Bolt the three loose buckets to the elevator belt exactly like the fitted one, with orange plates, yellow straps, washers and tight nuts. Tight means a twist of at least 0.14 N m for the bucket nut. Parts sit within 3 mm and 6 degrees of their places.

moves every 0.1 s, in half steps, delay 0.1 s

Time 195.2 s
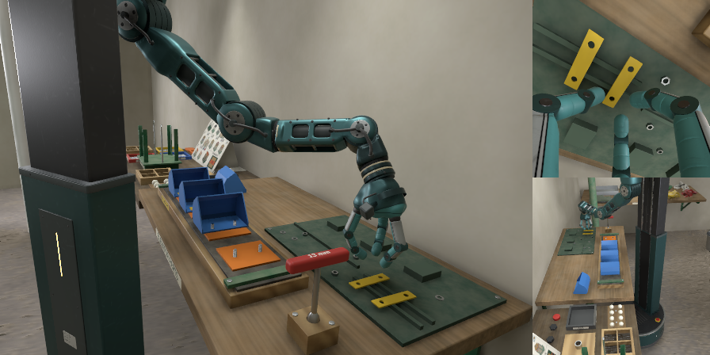C515 R556583407500600500454500589031t500470650i518510649m482510649e486524447

hold
R500498500
R498500502
hold
hold
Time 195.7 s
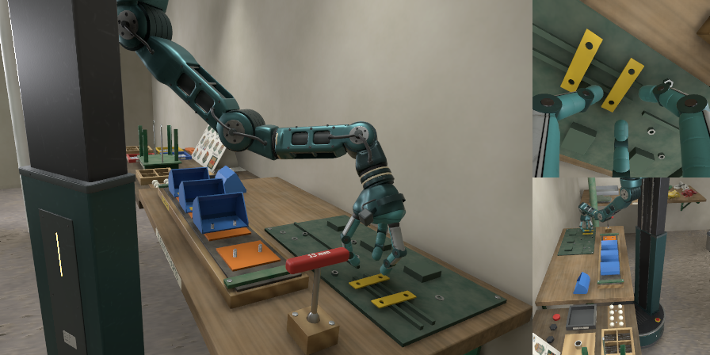C515 R556585407500600500454500589049t500467652i528516653m472516653e486527447

R498510500
R496522499
R496534499
R498540500
R498536500
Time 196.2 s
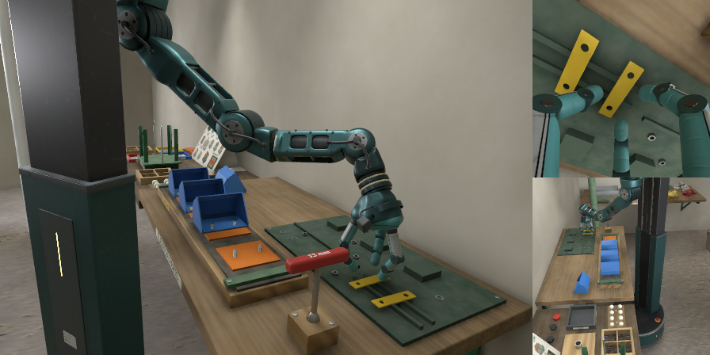C515 R555590408500600500454500589049t500467652i528516653m471517653e485528447

R500526500
R500514500
hold
hold
Rt500503500i497498500m503498500
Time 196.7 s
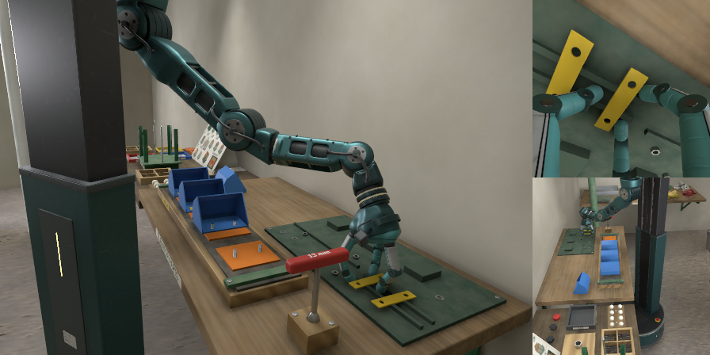C515 R555595407500600500454500589049t500467652i528516652m471516653e486527447

Rt500505500i496497500m505497500
Rt500505500
Rt500505500i496497500m505497500
Rt500505500i500500499m501500500
Rt500505500i500500499
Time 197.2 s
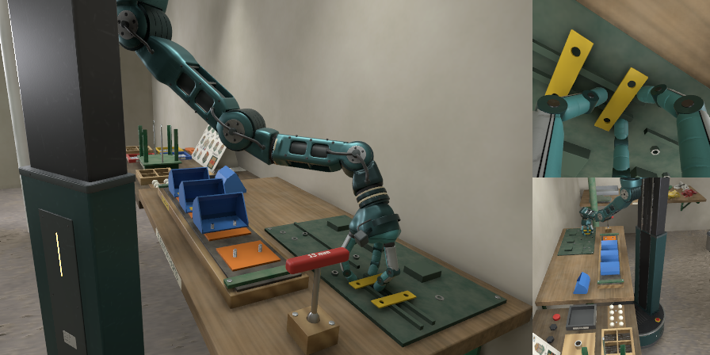C515 R555595408500600500454500589041t500473652i526515653m474515653e486527447

Rt500505500
Rt500505500
Rt500505500i501500500
Rt500502499i497498499m504498499
Ri495497498m505497498
Rt500503498i494497498m507496498
Ri495497499
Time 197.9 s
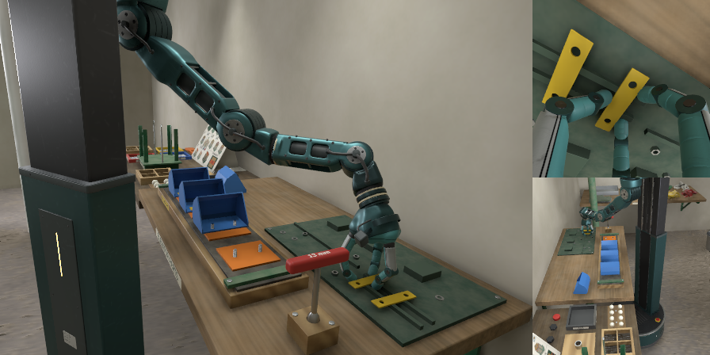C515 R555595408500600500454500589037t500479652i526515652m475514652e486527447

Rm506497499
hold
hold
R498498500
R498492500
R500488500
